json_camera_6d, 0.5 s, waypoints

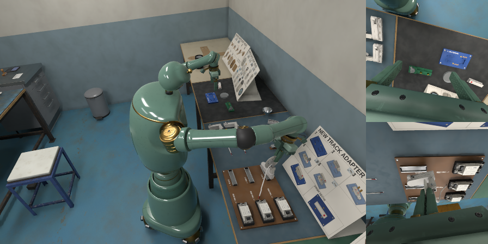R 462 184 1134, -22 83 51, 33 56 -76, 2. L 226 -270 1667, 10 78 61, -11 -60 79, 110. Base. Camera 1055, -10 -78 -62
{"right": {"position": [0.462, 0.184, 1.134], "rotation": [0.919, 0.004, 0.395, 0.326, 0.557, -0.764], "gripper": 0.002}, "left": {"position": [0.226, -0.270, 1.667], "rotation": [-0.989, 0.143, -0.026, -0.108, -0.605, 0.789], "gripper": 0.110}, "base": [0.000, 0.000, 0.000]}

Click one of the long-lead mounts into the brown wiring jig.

{"right": {"position": [0.461, 0.182, 1.165], "rotation": [0.979, 0.098, 0.180, 0.097, 0.556, -0.825], "gripper": 0.000}, "left": {"position": [0.225, -0.270, 1.666], "rotation": [-0.989, 0.143, -0.026, -0.108, -0.605, 0.789], "gripper": 0.110}, "base": [0.000, 0.000, 0.000]}
